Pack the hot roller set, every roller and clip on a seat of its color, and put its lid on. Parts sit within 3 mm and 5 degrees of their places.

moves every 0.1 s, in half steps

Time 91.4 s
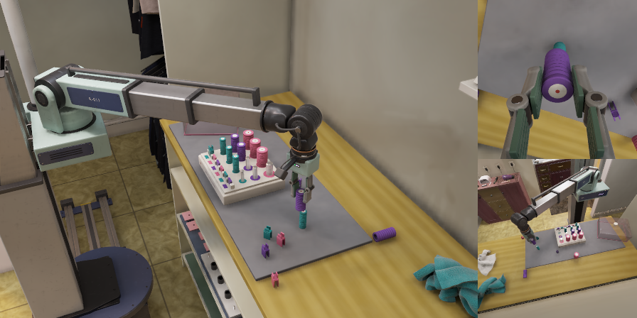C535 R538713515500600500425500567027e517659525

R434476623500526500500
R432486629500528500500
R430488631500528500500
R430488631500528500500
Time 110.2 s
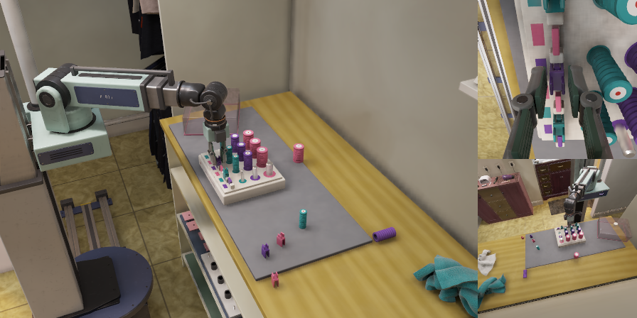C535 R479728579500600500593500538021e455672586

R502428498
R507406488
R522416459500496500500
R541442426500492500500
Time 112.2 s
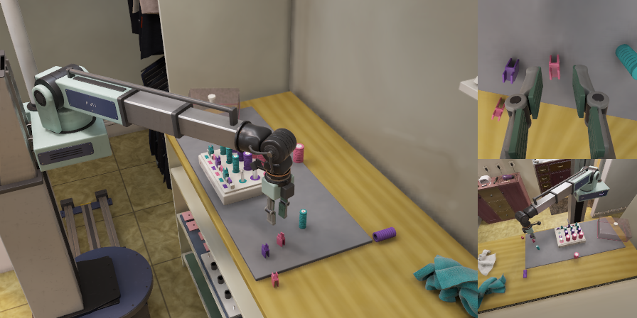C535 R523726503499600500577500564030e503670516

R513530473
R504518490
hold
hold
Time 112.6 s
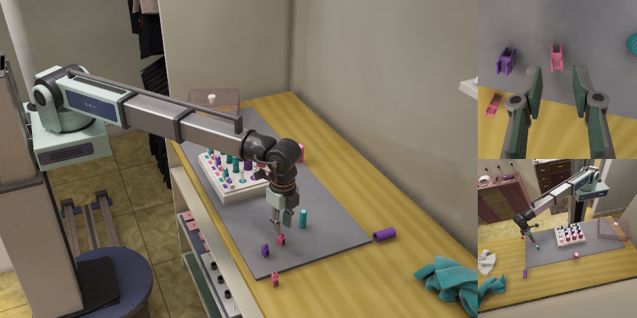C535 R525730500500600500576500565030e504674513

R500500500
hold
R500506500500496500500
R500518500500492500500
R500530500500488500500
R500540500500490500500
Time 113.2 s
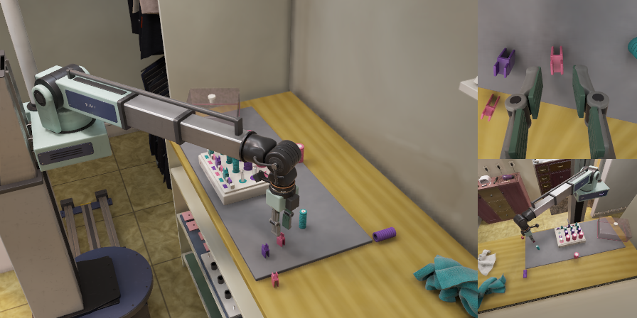C535 R525732500500600500574500567030e504675514

R500544500500492500500
R500544500
R500534500
R500520500
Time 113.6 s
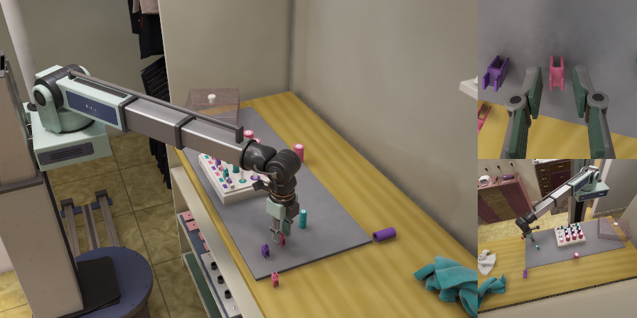C535 R525739500499600500572500570030e504681513

hold
hold
R500500500500500498478
hold
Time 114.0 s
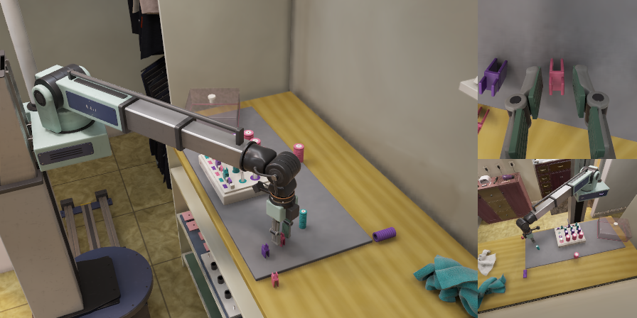C535 R525740500500600500572500570030e504682514

hold
hold
hold
hold
R500492500500500502495
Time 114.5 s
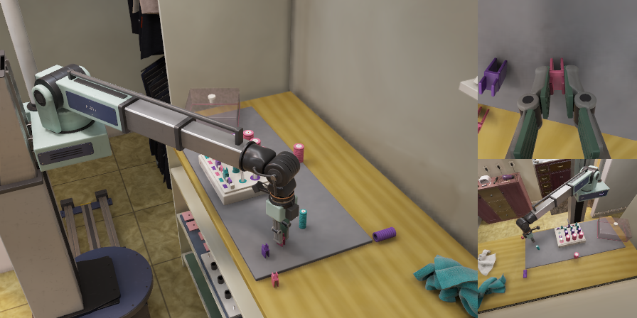C535 R525740500500600500572500570012e504682513

R498476502
R491458518500502500500
R478444543500506500500
R461440572500510500500
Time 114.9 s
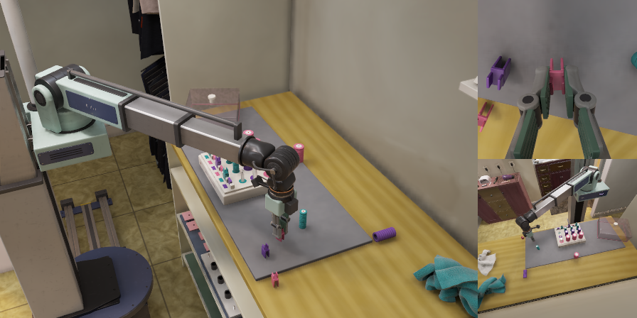C535 R524735502500600500572500569012e503678516

R447446598500512500500
R441454611500514500500
R436460619500514500500
R436462621502514500500
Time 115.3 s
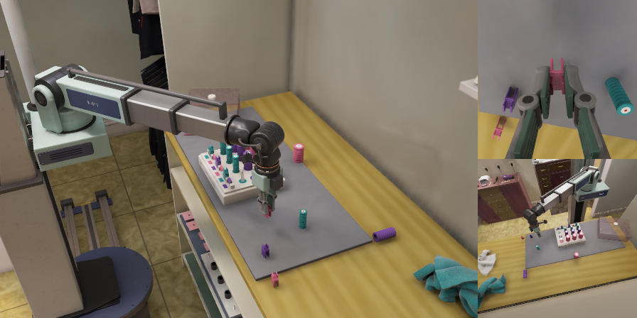C535 R515727518500600499577500563012e493671531

R436464621502514500500
R436462619502516500500
R434464621500516500500
R434464621500516500500
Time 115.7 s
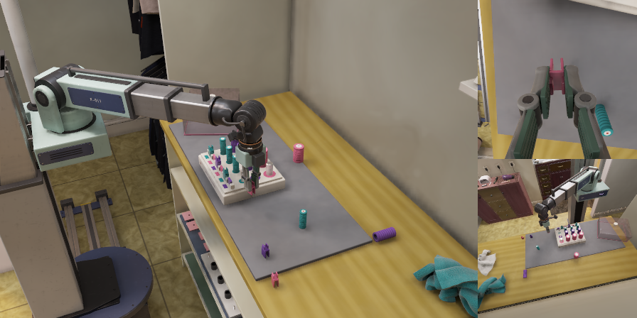C535 R504721537500600500582500557012e482666548

R434464621500514500500
R436462619502514500500
R436464619502514500500
R436462621502516500500
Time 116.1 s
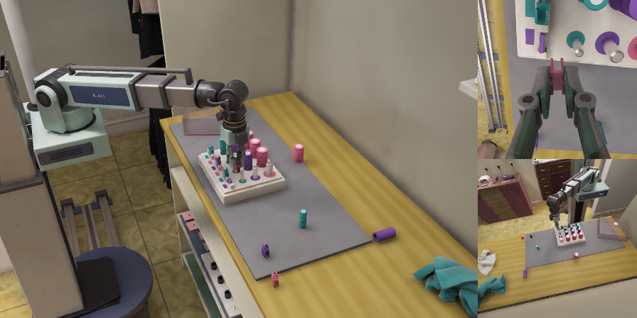C535 R495715554500600500586500551012e470661566

R434464621500516502500
R434464621500516502500
R434466621502514500500
R441488607502512500500
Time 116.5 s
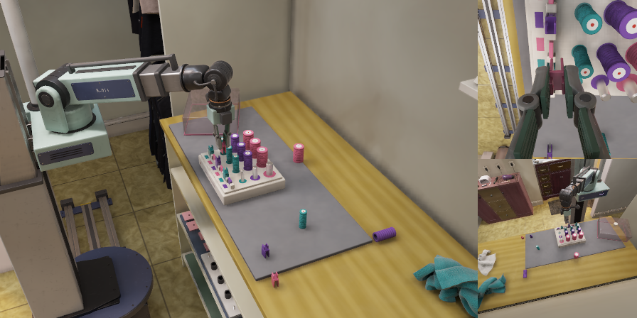C535 R483709575500600499591500542012e459656583

R452528586502510500500
R469558559
R485568531
R493552514500502500500
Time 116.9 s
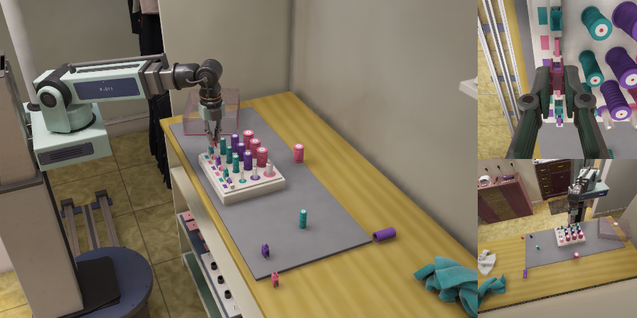C535 R476715587500600500592500538012e452661592

R498532504
hold
hold
hold
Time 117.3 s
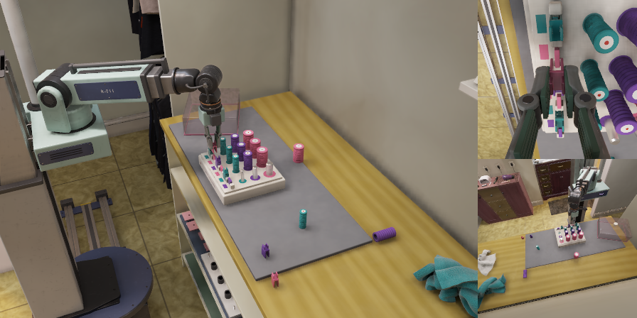C535 R476719587500600500593500538012e451665593

hold
R500512500
R500524500
R500536500
R500542500
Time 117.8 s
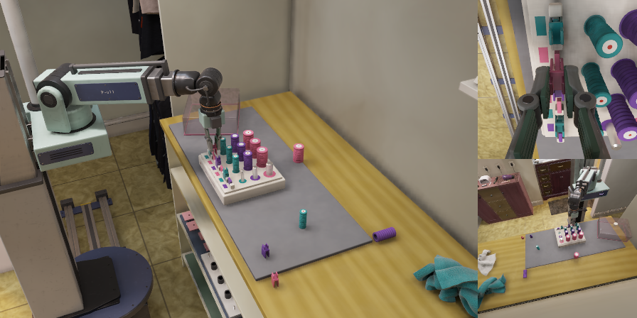C535 R476722587500600500593500538012e451667593

R500542500
R500540500
R500526500
hold
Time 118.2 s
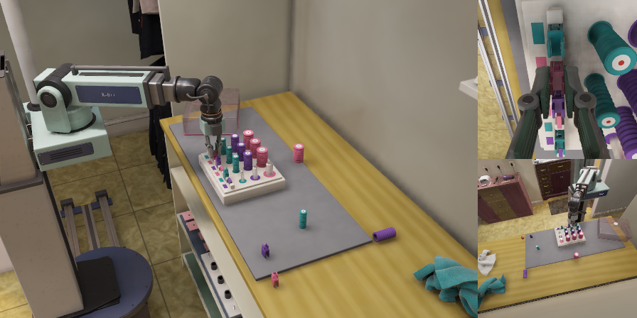C535 R476728587500600500593500538012e451672593

R500504500
hold
hold
R500502500500500500510
R500502500500500500508
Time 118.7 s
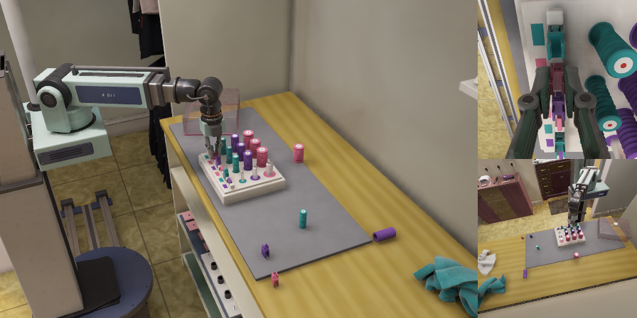C535 R476728587500600500593500538013e451672593

hold
hold
R500490500
R500474500
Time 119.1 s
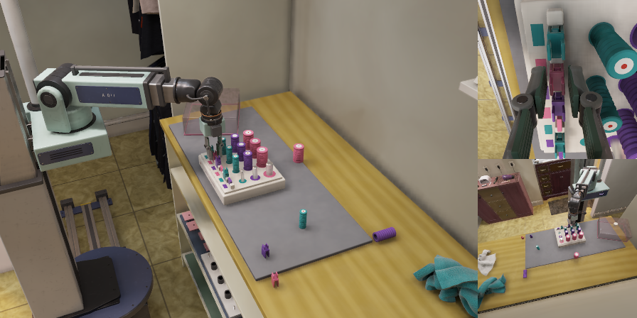C535 R476728587500600500593500538021e451673593

R502446496
R504418490
R514420465
R525446429500498500500
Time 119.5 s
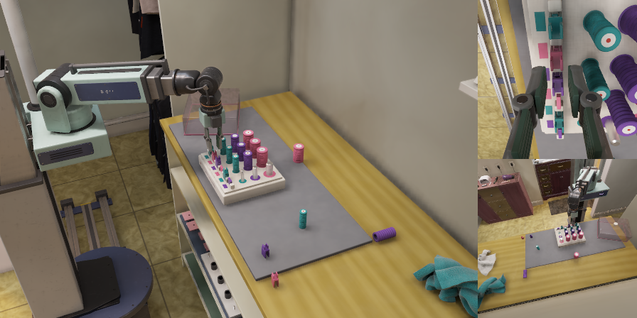C535 R476718586500600500593500538021e452664591

R537480396
R546504374500496500500
R548512366500496500509
R548516364500496500500
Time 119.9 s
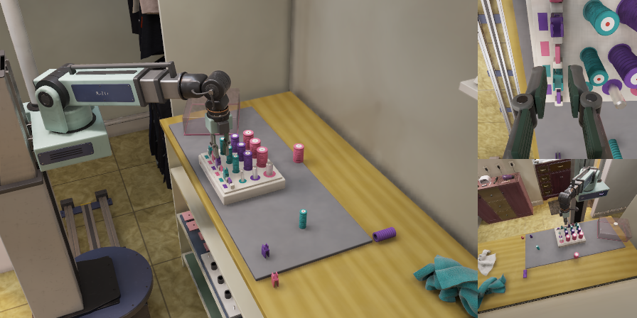C535 R483716568500600500592500539021e460662576

R548518364500496500500
R548518366500496500500
R548518366498496500500
R548516366498496500500
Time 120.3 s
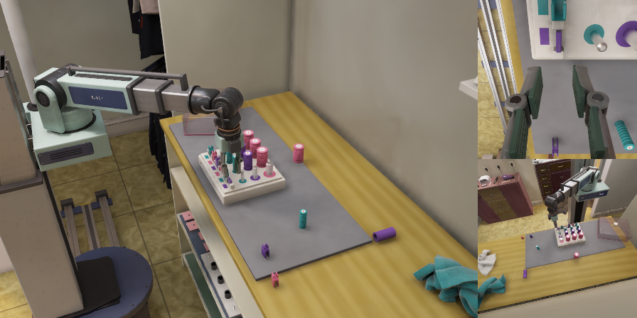C535 R491719547500600501591500541030e469664557

R548518366498496500500
R548518366500496500500
R548518366500496500500
R548516366498496500500
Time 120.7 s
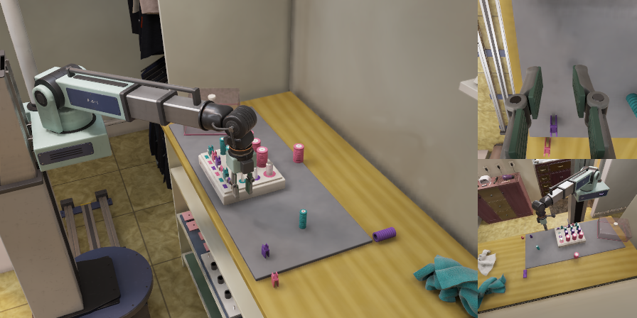C535 R500722526500600501590500543030e478667538

R548516364498496500500
R548518364498496500500
R548518368500496500500
R546518372500496500500
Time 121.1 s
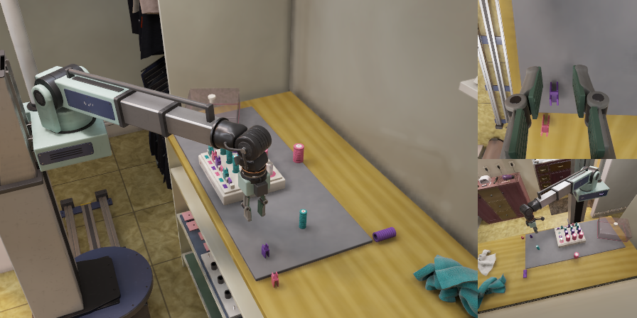C535 R508725504500600500589500545030e488669518

R537522394
R526530425
R514532459498498500500
R507522480
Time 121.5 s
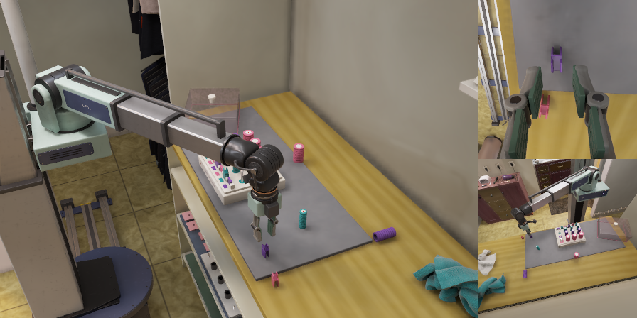C535 R513729490500600501588500547030e494672505

hold
hold
hold
hold
R500514502
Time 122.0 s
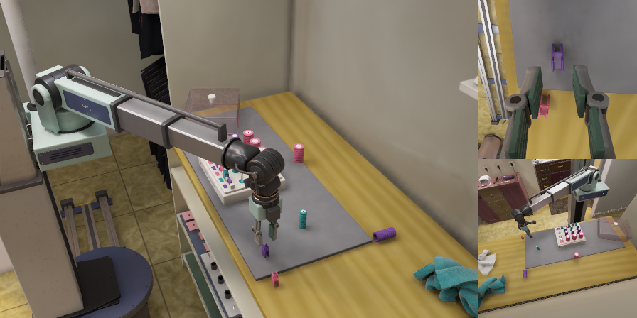C535 R514730489500600500588500547030e494674504

R500526502
R500538502
R500542500
R500542500
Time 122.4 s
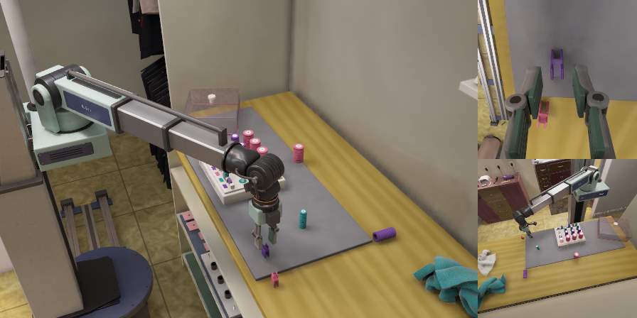C535 R514735489500600500588500547030e494678505

R500540500
R500526500
R500514500
hold
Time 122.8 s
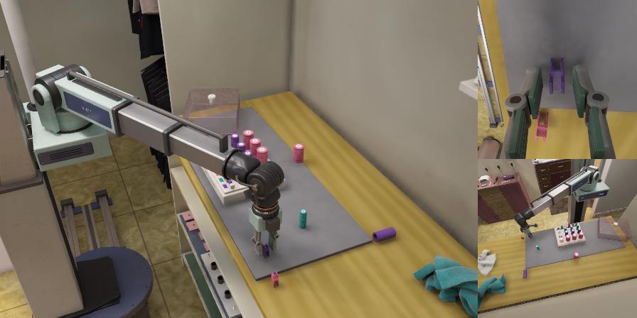C535 R514740489500600500588500547030e494682505

R500502500500498500478
hold
hold
hold
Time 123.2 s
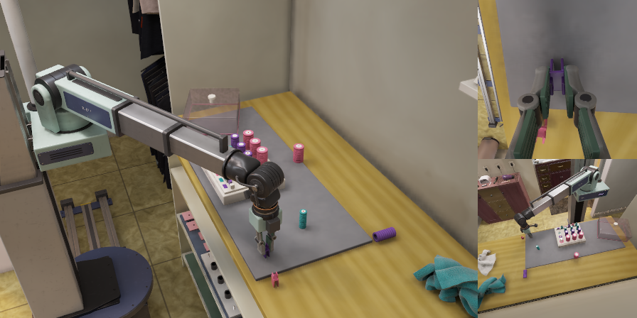C535 R514740489500600500588500548013e494682505

R500498502
R498486506
R493470518500502500495
R482460547
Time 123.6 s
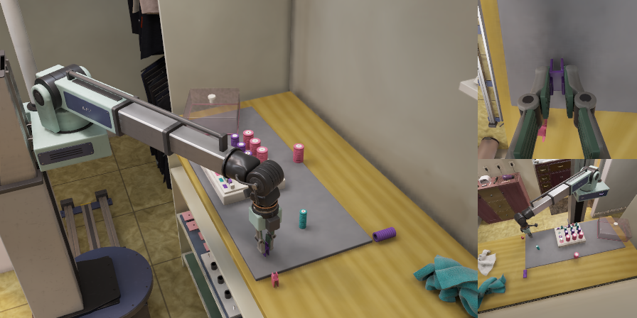C535 R513738490500600500588500548012e494681505

R472458581500504500500
R461458608500506500500
R456460622500506500500
R454460630500506500500
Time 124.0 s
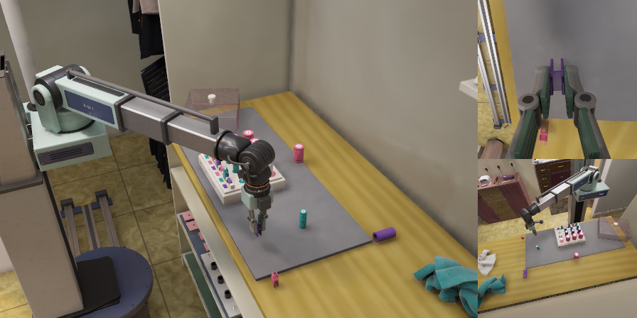C535 R508732505500600500589500545012e487675519

R454460630502506500500
R454460632502506500500
R454460632502508500500
R454460632
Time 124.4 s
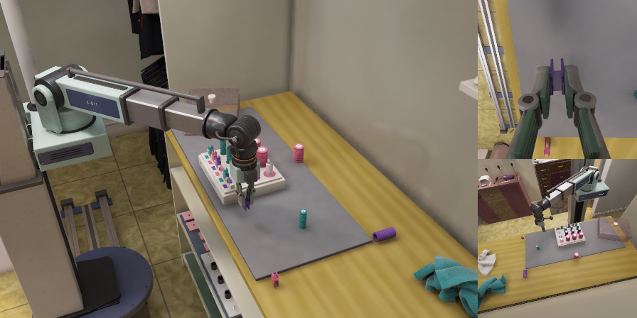C535 R500725525500600500591500542012e479669538

R454460632500506500500
R454462626500506500500
R458466618500506500500
R466480595502506500500
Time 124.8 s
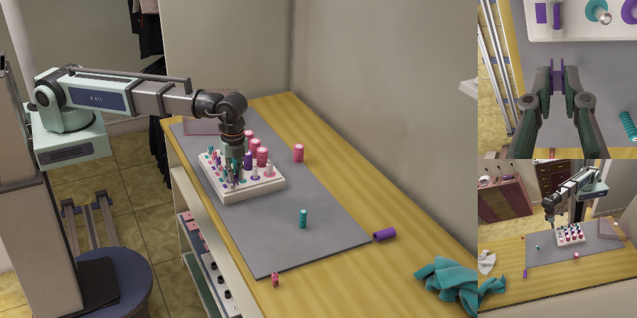C535 R492719546500600499592500539012e470664557

R475498567
R486506537
R495506516
hold
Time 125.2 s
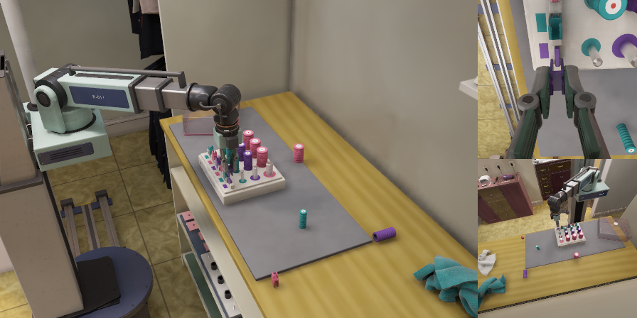C535 R489719554500600500593500537012e466664564

hold
hold
R500512500
R500526500
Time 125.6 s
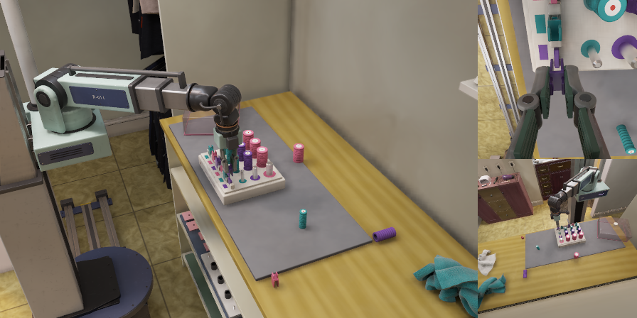C535 R489719554500600500593500537012e466664564

R500538500
R500544502
R498542502
R500538500
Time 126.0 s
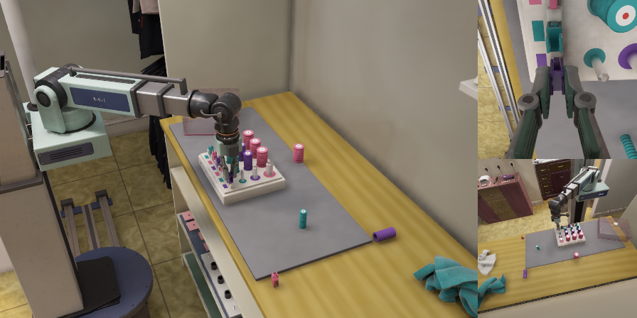C535 R489725554500600500593500537012e466670564

R500528500
hold
hold
hold
R500502500500500500510
R500502500500500500508
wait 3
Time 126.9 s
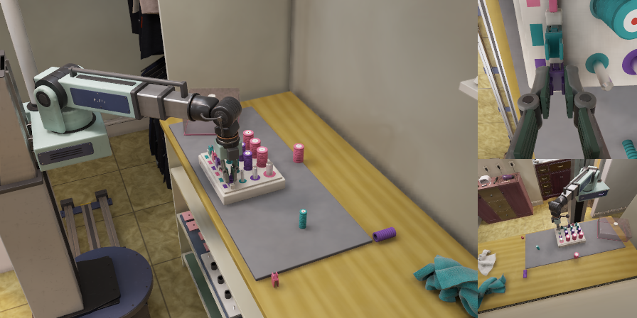C535 R489728554500600500593500537012e466672564

hold
hold
hold
R500496500
R500482500
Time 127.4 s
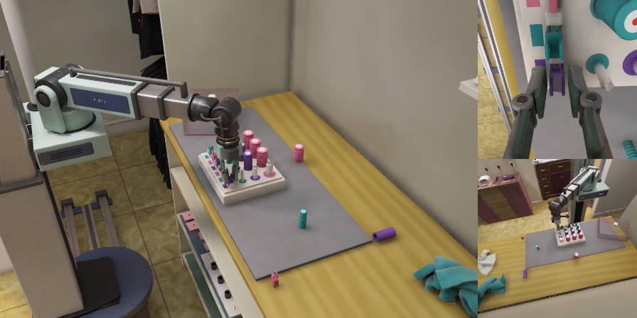C535 R489729554500600500593500537021e466673564

R500464498
R503436488
R507418472
R519434439500502500500
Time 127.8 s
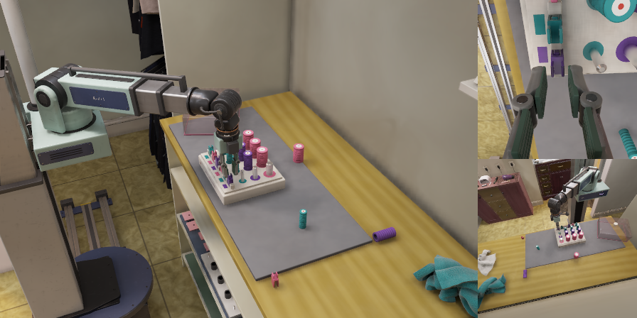C535 R489721553500600500593500537021e467666563

R530466405500504500500
R538498380500506500500
R542514368500506500509
R542520366498506500500
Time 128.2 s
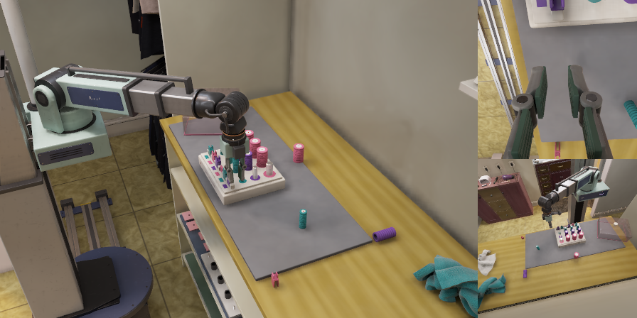C535 R495717537500600501594500535022e473663548

R542522366498506500500
R542524366498506500500
R540524366500506500500
R540524366500506500500
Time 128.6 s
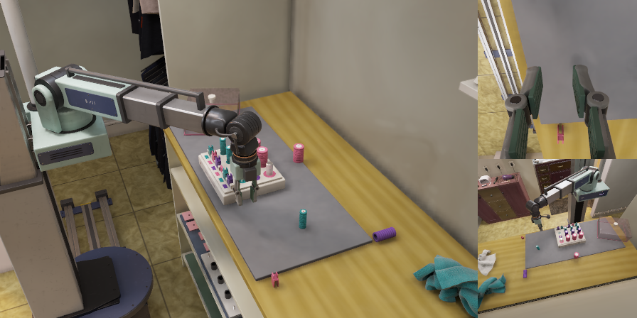C535 R502721515500600500595500532030e481666529

R542522366500506500500
R542524366
R542524366498506500500
R542524366498506500500
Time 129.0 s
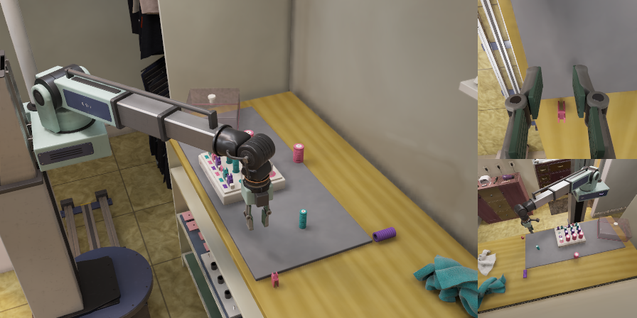C535 R510724494500600501596500529030e490669509

R540522368498506500500
R540522372500506500500
R536524380
R528532409500504500500
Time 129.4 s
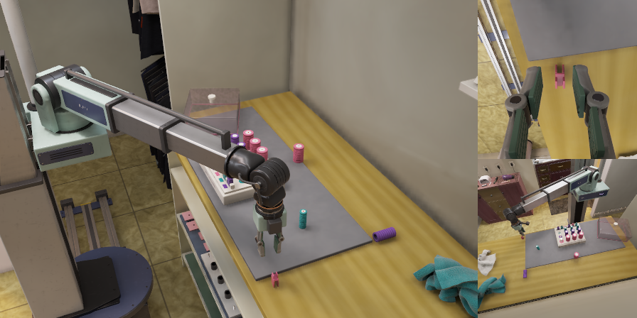C535 R516728473500600501597500526030e497672489

R519536443
R509528472
R504516490
hold
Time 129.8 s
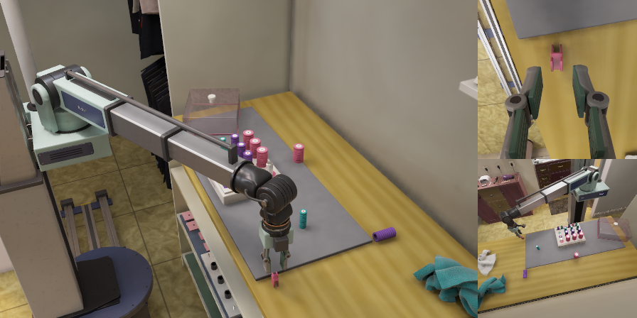C535 R519733466500600500597500525030e500676482

hold
hold
hold
R500512500500502500500
R498526500
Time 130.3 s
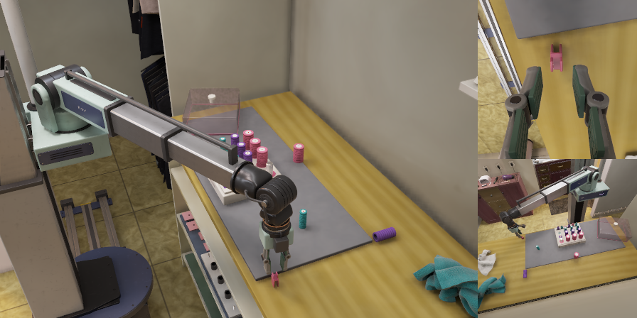C535 R519733466500600500597500525030e500676483

R498538500
R498544500500502500500
R500542500
R500538500
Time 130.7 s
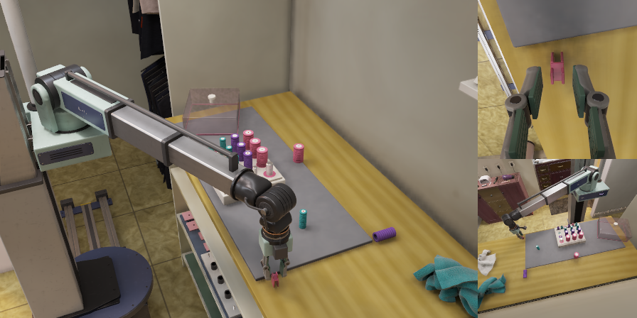C535 R519740466500600500597500523030e500682483

R500526500
hold
hold
R500502500500500500478
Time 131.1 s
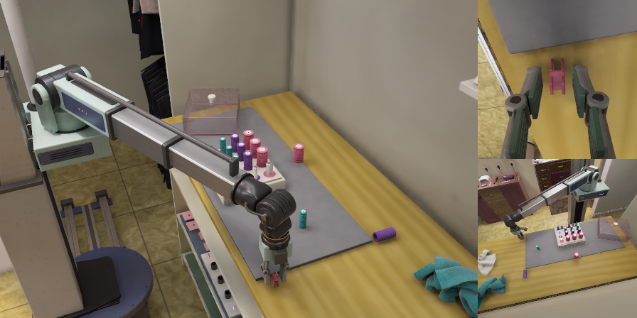C535 R519743466500600500597500523030e500685483

hold
hold
hold
hold
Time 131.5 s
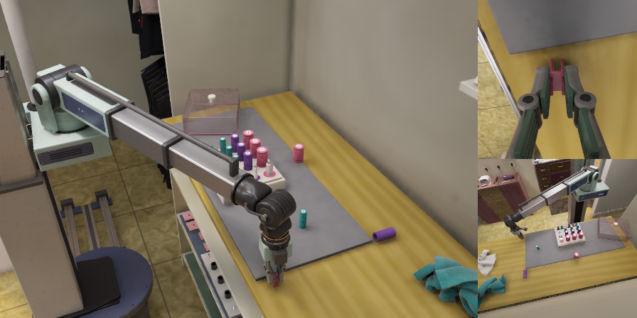C535 R519743466500600500597500523012e500685483

hold
R500496500500500500495
R500480500
R500460506
R493436526
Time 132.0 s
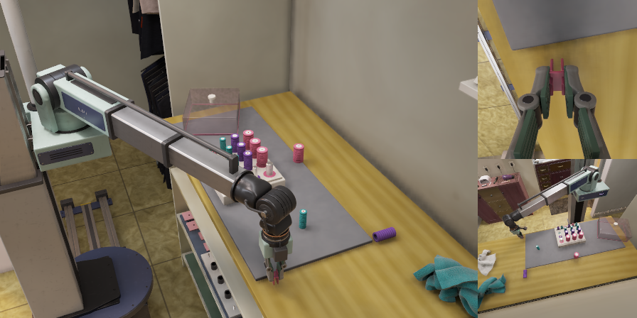C535 R519739466500600500597500523012e500683483

R484424553500498500500
R472430587500496500500
R463446614
R456462630500494500500
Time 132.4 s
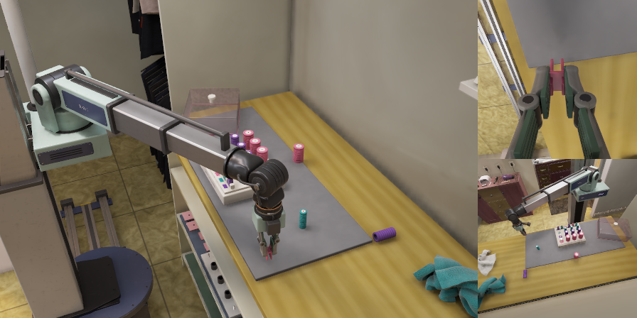C535 R514729480500600500597500525012e496673493

R456468636
R453472640500494500500
R454472638500494500500
R455472640500494500500
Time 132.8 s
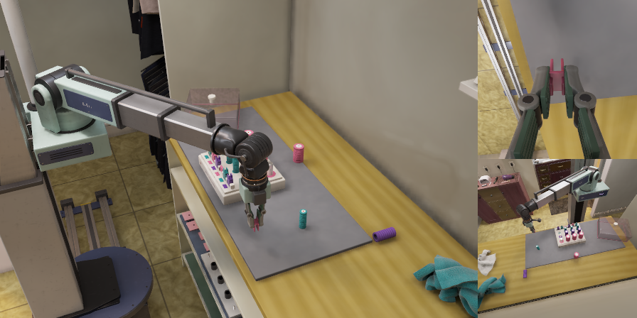C535 R506724502500600499596500528012e487669514

R455470640500494500500
R455472640502494500500
R453472640502494500500
R454472638502494500500
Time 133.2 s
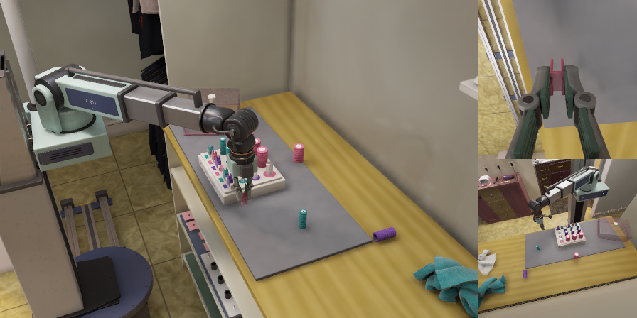C535 R499720524500600500595500531012e478665535

R455472640
R455472640500494500500
R454472638
R454472638500494500500
